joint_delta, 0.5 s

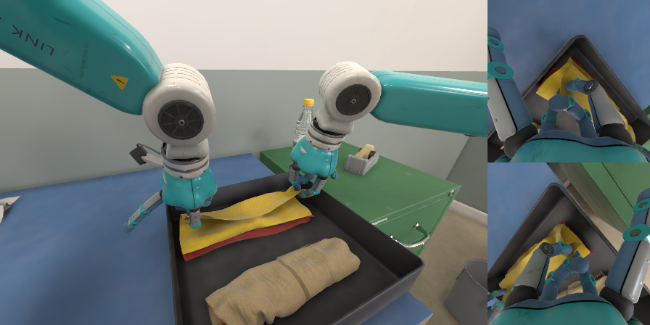R joints 30 58 -40 123 50 -88 -121, 413 -296 62, 29 0 -96, -96 4 -29, 0, tips 0 -3 119, 98 0 106, 0 9 124, 17 0 79. L joints 104 3 -112 80 -93 53 99, 437 -69 56, 30 0 -96, 95 -3 30, 0, tips 0 3 120, 98 0 107, 0 -9 123, 17 0 79. Torso joints 466. Base. Head -26 26. Camera 159 -40 291, 81 -39 -44, -43 -90 0

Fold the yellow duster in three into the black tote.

R481507495518500501510501t500504498i499500500m500494497 L495499501519500498515500t500496498i500500500m500506497r500500500 B500500500 E500500
